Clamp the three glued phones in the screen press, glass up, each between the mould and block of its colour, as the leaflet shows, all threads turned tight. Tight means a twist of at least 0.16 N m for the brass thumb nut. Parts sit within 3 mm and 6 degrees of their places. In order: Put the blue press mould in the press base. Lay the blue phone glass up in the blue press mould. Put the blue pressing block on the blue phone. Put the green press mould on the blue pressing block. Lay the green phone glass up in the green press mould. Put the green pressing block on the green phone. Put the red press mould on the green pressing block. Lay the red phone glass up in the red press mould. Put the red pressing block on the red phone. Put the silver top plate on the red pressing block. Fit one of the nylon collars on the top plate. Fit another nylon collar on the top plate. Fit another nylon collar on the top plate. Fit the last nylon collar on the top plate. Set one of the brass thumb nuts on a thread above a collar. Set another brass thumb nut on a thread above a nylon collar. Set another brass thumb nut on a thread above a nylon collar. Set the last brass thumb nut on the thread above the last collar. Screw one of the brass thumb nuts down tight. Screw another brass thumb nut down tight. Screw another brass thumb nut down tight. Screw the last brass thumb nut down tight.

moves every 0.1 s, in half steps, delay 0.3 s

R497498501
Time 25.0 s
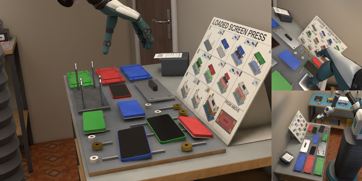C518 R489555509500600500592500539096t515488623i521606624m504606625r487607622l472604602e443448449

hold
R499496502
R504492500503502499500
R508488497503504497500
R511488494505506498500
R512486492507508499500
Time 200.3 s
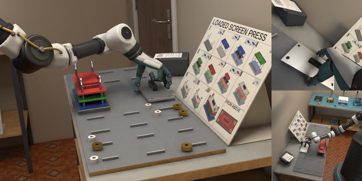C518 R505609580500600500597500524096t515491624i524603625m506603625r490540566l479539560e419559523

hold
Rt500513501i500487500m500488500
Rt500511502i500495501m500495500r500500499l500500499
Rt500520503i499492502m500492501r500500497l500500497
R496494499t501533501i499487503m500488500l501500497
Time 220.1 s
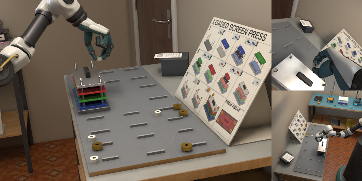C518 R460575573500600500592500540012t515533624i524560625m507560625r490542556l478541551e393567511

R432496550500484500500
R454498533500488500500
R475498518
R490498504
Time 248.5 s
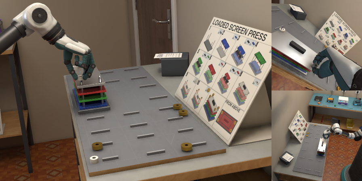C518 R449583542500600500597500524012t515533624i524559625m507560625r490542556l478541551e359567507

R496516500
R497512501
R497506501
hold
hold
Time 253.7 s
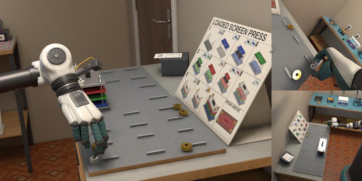C518 R466604458500600500561500421033t515523624i524571626m507571625r490540566l478539559e371561462

hold
hold
R497496501
hold
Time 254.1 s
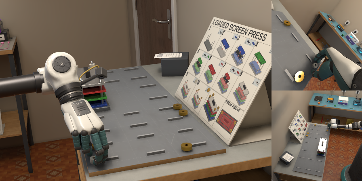C518 R467609458500600500556500417033t515523624i524571626m507571625r490540566l478539559e372562465

hold
Rt500505500i500494500m500495500
hold
Ri500494500m500495500
Rt500504500i500494500m500495500
Rt500504500i500494500m500495500
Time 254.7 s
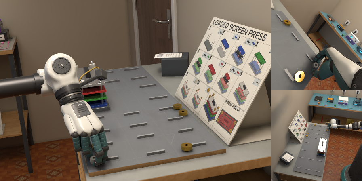C518 R466610458500600500556500417028t515525624i524568626m507568625r490540566l478539559e372562466

Rt500504500i500493500m500495500
Rt500504500i500494500m500495500
Rt500501500i499498499m500499500
R497498501500502500500t500505498i499497498m499498498r500500499
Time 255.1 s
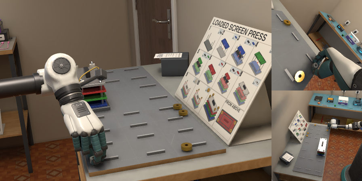C518 R466610458500600500556500417016t515530624i524561626m507562625r490540566l478539559e372562465

Rt501510497i499496498m499497498r500500497l501500498
hold
Rt501507498r500500497l501501497
Rr500500497
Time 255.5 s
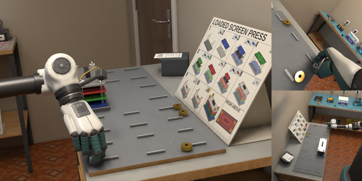C518 R466610458500600500555500417014t515531624i524559625m506560625r490540565l478539559e372562466

Rr500500497l500500498
Rr500500497l500500498
hold
Rr500501498l500501498
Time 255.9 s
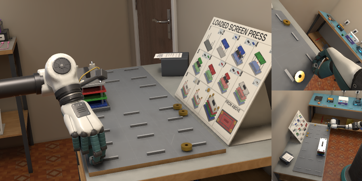C518 R466610458500600500555500417013t515532624i524559625m506560625r490540561l479540556e372562466

R497490501
R497478501
R497458501r500501498l500501498
R497436501
R497414501
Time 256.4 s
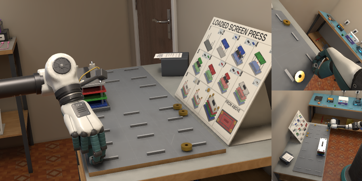C518 R466609458500600500555500417013t515532624i524559625m506560625r490541558l478541553e372562466

R497396501t500506499r499501499
R497392514500494500500
R497398533500486500500t500507498
R497420561500476500500t501509498m500496499r500501500
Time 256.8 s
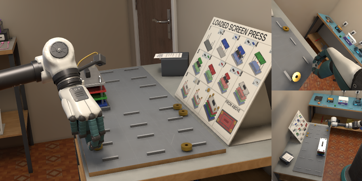C518 R466598458500600500555500417013t515532624i524559625m506560625r490542557l478542551e373560463

R497450587500466500500t501508498m500497499
R495476604500460500500t501507498i499497499
R495488608500456500500t501506498
R496496606500456500500
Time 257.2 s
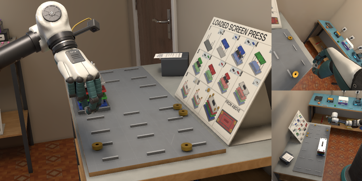C518 R466578465500600500563500422013t515532624i524558625m506560625r490542556l478542551e377557463

R495496608500456500500
R495496608500456500500
R495498608501456498500
R495498608501456498500
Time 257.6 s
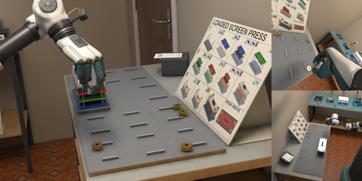C518 R466575487500600500584500445013t515532624i524559625m506560625r490543556l478542551e376560476

R495496608502458501500
R495496608502458501500
R495498608500456500500
R495498604501458498500
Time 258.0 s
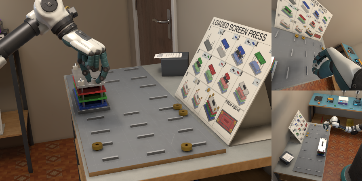C518 R465575510500600500597500475013t515532624i524559625m506560625r490543556l478542551e373561491

R496494595501462498500
R495496578502468501500t501508498i499496499m500496498
R495496554502478501500t501507498i499497499
R497496529501488498500
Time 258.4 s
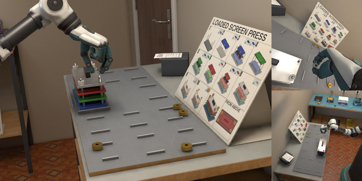C518 R465575533500600500600500506013t515532624i524559625m506560625r490543556l478542551e372559504

hold
hold
hold
hold
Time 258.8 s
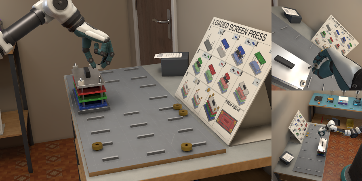C518 R464575545500600500597500524013t515532624i523559625m506560625r490543556l478542551e372556511

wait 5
R496496500
hold
hold
hold
R496508500
R496522500
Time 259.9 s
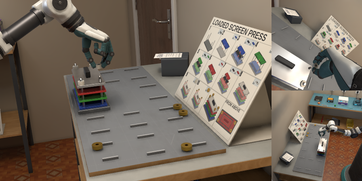C518 R464575545500600500597500524013t515532624i523559625m506560625r490543556l478542551e372556511

R496528500
R496526500
R496518500
R496512500
R497504501
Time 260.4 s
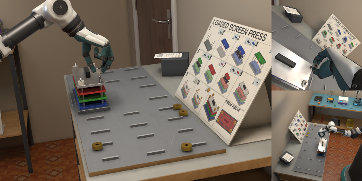C518 R464579545500600500597500524013t515532624i523559625m506560625r490543556l478542551e371557510

hold
hold
hold
hold
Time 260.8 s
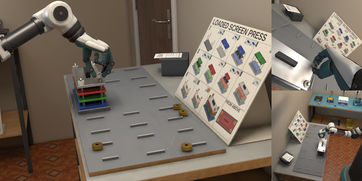C518 R464583545500600500597500524013t515532624i523559625m506560625r490543556l478542551e370558509

R498504499
R498514499
R496518500
R496514500
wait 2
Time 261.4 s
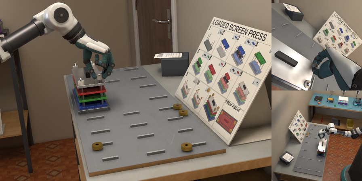C518 R464584545500600500597500524013t515532624i523559625m506560625r490543556l478542551e370559509

hold
Rt500505499i500497499m500497499
Rt500502500i500499500m500499500
Rt500499500i500501500m500501500
Rt500497500i500503500m500503500
Rt500495500i500505500m500505500
Rt500488500i500515500m500513500r500499502l501498502
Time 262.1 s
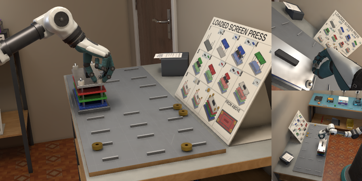C518 R464586545500600500597500524014t515531624i524559626m506561625r490543556l478542551e369559509

Rt500487500i500517499m500510500r500498506l500499503
Rt501488500i500510499r500499504l501498505
Rt501492500i500501500l500499503
Rr500500502
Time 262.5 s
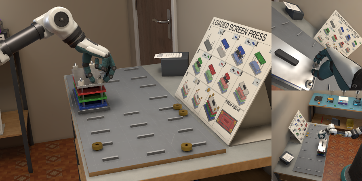C518 R464587545500600500597500524033t515523624i524570626m506571625r490542558l478541552e369559509

Rl500500502
R497488501t500500501i500499500r500500502
R497478501t500501500r500500502
R497460501t500505500r500500502l501500502
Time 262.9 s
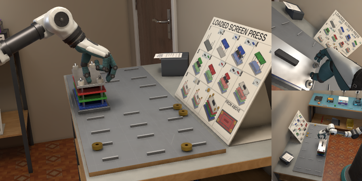C518 R464587545500600500597500524046t515514624i524575625m506574625r490541562l478540556e369559509

R497448501t500506500r500500502
R497450501
R497464501r500499501
R497480501
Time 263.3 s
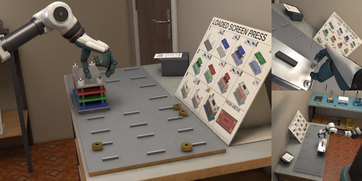C518 R464581545500600500597500524043t515516624i524574625m506574625r490541564l479539559e370558509

hold
hold
B501499500
B505494497
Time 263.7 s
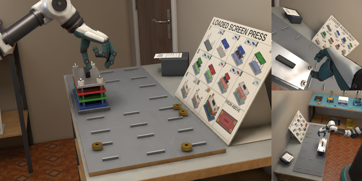C518 R464576545500600500597500524040t515520624i524574625m506574625r490540566l479539559e372556510

R498496499 B513485491
B521474484
B529465479
R510506496501500503500 B534458475
B538453472
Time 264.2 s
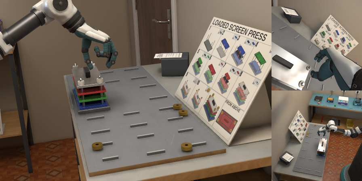C518 R466575543501600500597499523040t515520624i524574625m506574625r490540566l479539559e375556508

B538452472
B536455473
B533459475
R490490504 B528466479
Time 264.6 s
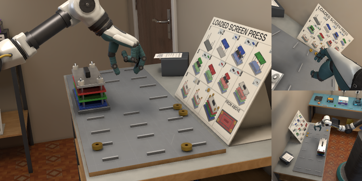C518 R491576523500600500599500515040t515520624i524574625m506574625r490540566l479539559e396556495

B520475485
B512485491
hold
hold
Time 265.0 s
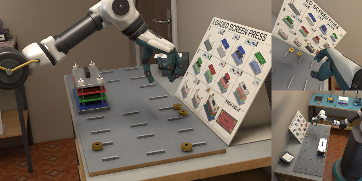C518 R513576500500600501600500508040t515520624i524574625m506574625r490540566l479539559e416557481

hold
hold
hold
hold
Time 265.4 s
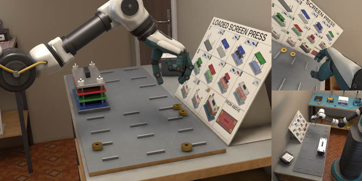C518 R516575496500600501600500507040t515520624i524574625m506574625r490540566l479539559e419557478

hold
hold
hold
hold
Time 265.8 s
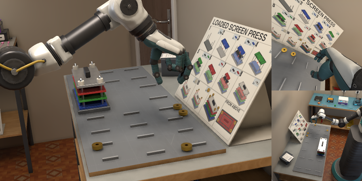C518 R517576496500600500600500507040t515520624i524574625m506574625r490540566l479539559e420556477

R500496489500504500500t500499500m500501500
R506496470500510500500
R510496442500520500500
R512498421500528500500
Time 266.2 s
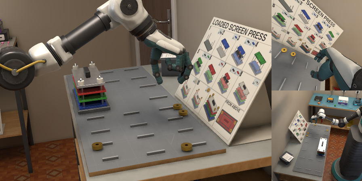C518 R516575496500600500600500507040t515520624i524574625m506574625r490540566l479539559e420556477

R515504405500534500500
R515516403500534500500
R512546423498528499500
R507576449498518499500
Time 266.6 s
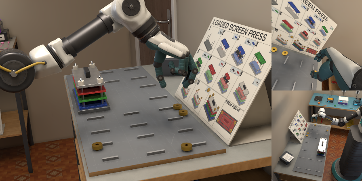C518 R519575485500600501600500493041t515519624i524574625m506574625r490540566l479539559e422556471

R501592477498510499500
R498586495
R497564503
R497538501i500501500
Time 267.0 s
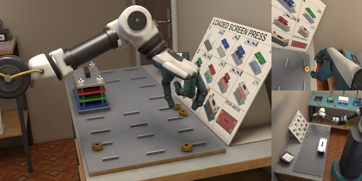C518 R522586468500600500596501474041t515519624i524574625m506575625r490540566l479539559e422558463

R497514501
R497504501
R497496501
hold
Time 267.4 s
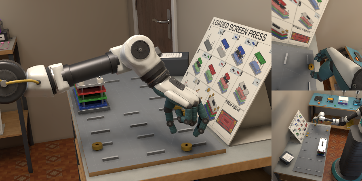C518 R522600467500600500596500472041t515519624i524574625m506575625r490540566l479539559e419560463

hold
hold
R498506499
R498518499
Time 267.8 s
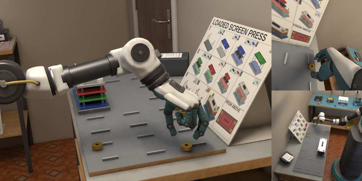C518 R522601467500600500596500472041t515519624i524575625m506575625r490540566l479539559e419560463

R498528499
R498530499
R497526501
R497518501
R497508501
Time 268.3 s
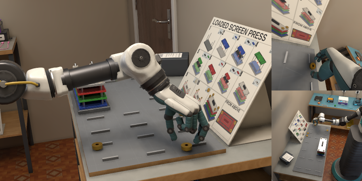C518 R523605467500600500596500472041t515519624i524575625m506575625r490540566l479539559e419560463

hold
hold
hold
hold
